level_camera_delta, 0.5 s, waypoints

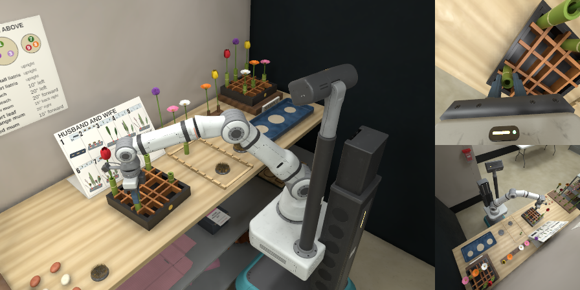R -324 924 954, 0 100 0, -5 0 100, 23. Base. Camera 1034, -1 58 81, 100 2 0

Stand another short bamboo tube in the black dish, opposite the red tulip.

R500524500500501500513 B500500500
